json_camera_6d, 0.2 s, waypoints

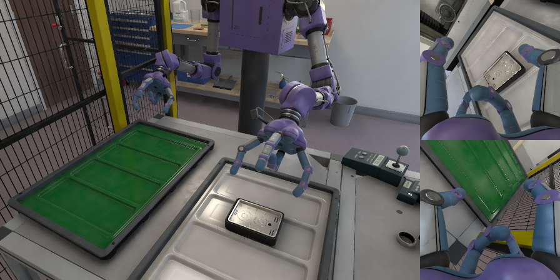R -274 -145 1216, -21 90 -39, -97 -13 21, 117, tips 0 -82 179, 105 0 179, 0 54 179, 26 0 113. L 150 107 730, -41 86 -30, -86 -26 43, 156, tips 0 93 179, 110 0 179, 0 -83 179, 26 0 113. Camera 1464, 0 -85 -53
{"right": {"position": [-0.274, -0.145, 1.216], "rotation": [-0.139, -0.418, -0.898, -0.968, -0.133, 0.211], "gripper": 0.117, "thumb": [0.000, -0.082, 0.179], "index": [0.105, 0.000, 0.179], "middle": [0.000, 0.054, 0.179], "ring": [0.026, 0.000, 0.113]}, "left": {"position": [0.150, 0.107, 0.730], "rotation": [-0.293, -0.439, -0.849, -0.864, -0.258, 0.432], "gripper": 0.156, "thumb": [0.000, 0.093, 0.179], "index": [0.110, 0.000, 0.179], "middle": [0.000, -0.083, 0.179], "ring": [0.026, 0.000, 0.113]}}

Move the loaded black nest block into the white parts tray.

{"right": {"position": [-0.274, -0.145, 1.216], "rotation": [-0.139, -0.420, -0.897, -0.968, -0.134, 0.212], "gripper": 0.117, "thumb": [0.000, -0.082, 0.179], "index": [0.105, 0.000, 0.179], "middle": [0.000, 0.055, 0.180], "ring": [0.026, 0.000, 0.113]}, "left": {"position": [0.151, 0.106, 0.731], "rotation": [-0.291, -0.441, -0.849, -0.863, -0.263, 0.432], "gripper": 0.156, "thumb": [0.000, 0.094, 0.179], "index": [0.110, 0.000, 0.179], "middle": [0.000, -0.083, 0.179], "ring": [0.026, 0.000, 0.113]}}
